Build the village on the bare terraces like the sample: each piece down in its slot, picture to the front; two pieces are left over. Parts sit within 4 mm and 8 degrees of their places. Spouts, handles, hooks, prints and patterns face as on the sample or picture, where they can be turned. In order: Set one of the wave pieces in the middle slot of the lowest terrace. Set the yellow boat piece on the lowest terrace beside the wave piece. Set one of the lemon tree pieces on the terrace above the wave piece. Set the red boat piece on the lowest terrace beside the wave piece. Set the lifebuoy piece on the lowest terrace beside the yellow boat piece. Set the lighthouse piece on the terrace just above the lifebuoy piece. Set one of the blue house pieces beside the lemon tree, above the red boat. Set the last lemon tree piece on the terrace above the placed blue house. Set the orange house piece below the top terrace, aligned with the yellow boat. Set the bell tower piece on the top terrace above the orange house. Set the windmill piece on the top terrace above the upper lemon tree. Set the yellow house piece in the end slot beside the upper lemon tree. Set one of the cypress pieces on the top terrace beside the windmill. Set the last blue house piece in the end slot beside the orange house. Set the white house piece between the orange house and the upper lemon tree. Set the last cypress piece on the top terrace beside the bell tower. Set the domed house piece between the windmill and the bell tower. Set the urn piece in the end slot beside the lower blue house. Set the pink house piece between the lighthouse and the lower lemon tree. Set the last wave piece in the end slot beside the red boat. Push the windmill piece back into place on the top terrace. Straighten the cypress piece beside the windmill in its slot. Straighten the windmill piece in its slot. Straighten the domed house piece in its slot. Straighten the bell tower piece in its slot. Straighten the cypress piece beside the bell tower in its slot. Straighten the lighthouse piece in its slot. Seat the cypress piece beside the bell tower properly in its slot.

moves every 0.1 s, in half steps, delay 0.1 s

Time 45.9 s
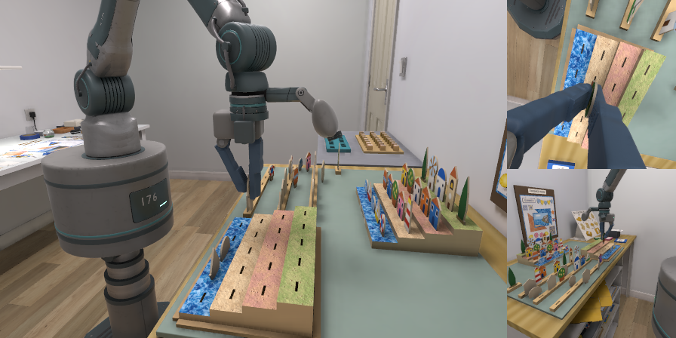C517 R498556385499600501598501480002e443431433

R495544446
R497542474
R498532492
R500516502
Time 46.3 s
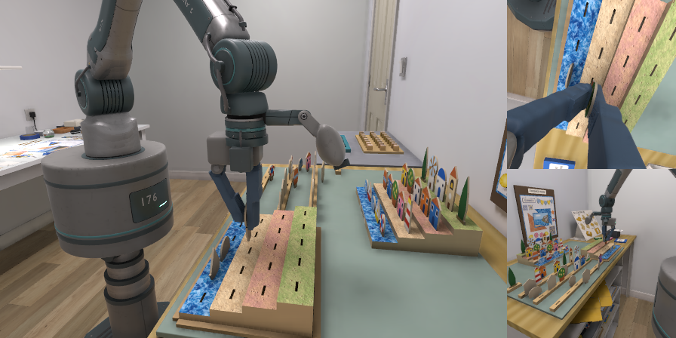C517 R497564372499600501598501480002e446439424

hold
hold
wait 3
R499496504
R499496506
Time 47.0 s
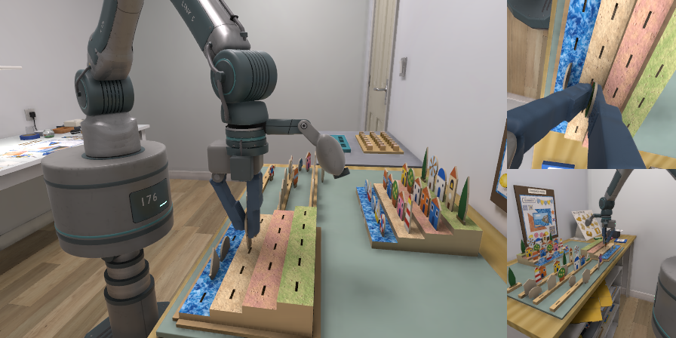C517 R497566371500600500598501480002e447440423

hold
hold
hold
R500502500
R500508500
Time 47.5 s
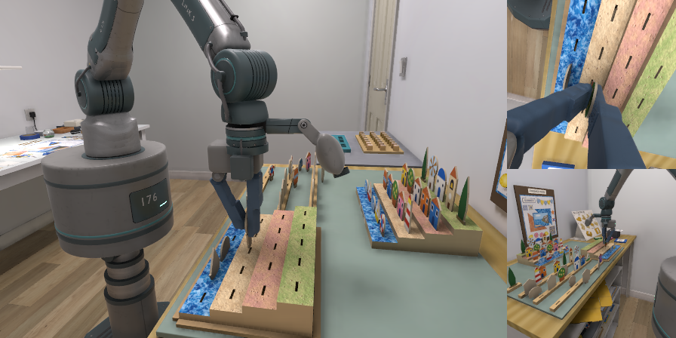C517 R497566372500600500598501480002e447439424

R500512500
R498514502
R498514502
R498516502
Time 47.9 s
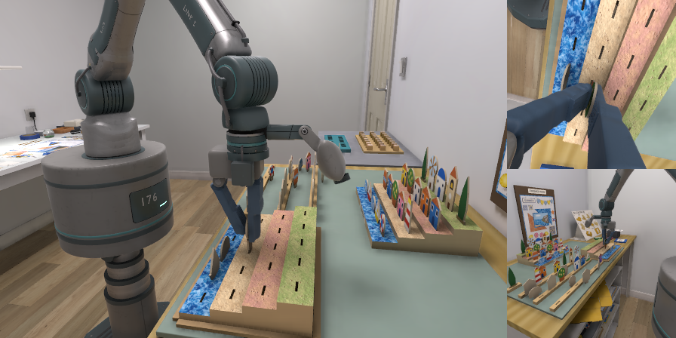C517 R497568372499600501598501480002e448441423

hold
hold
R500498502
hold
R500498502500500500510
